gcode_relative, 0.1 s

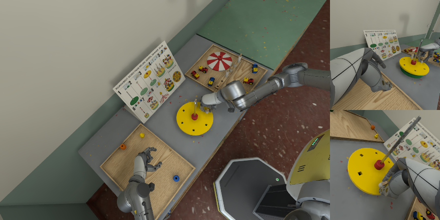R 547 -69 77, 0 0 -100, 86 52 0, 9, tips 15 31 134, 17 65 135, 7 48 70, -11 46 62. L 568 313 173, -15 -64 -75, -89 41 -18, 31, tips 13 -18 134, 17 -84 135, 7 -47 80, -11 -44 71. Base. Camera 340 355 1013, 38 -27 -89, -75 -65 -13

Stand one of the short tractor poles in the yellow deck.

T1 G91 G1 X0.2 Y-1.1 Z7.3 A0.0 B0.0 C0.0 S19.5
T1 M100 (thumb) -0.6 -3.5 0.0
T1 M100 (index) 0.0 4.9 -0.2
T1 M100 (middle) 0.0 -0.9 2.0
T1 M100 (ring) 0.0 -0.5 2.4
T2 G91 G1 X0.0 Y0.0 Z0.0 A0.0 B0.0 C0.0 S31.5
